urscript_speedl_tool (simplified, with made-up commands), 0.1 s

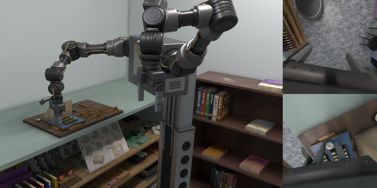R -468 705 1652, 0 100 0, -68 0 74, 33. L 39 342 994, 0 100 0, 47 0 -88, 110. Base. Camera 762, 1 30 95, 100 -4 0

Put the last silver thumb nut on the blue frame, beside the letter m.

right: speedl(in_tool([0.070, 0.102, -0.070, 0.00, -0.01, -0.09]), a=5)
right: rq_move(171)
left: speedl(in_tool([0.000, 0.000, 0.000, 0.00, 0.00, 0.00]), a=5)
left: rq_move(0)
set_base([0.000, 0.000, 0.00])
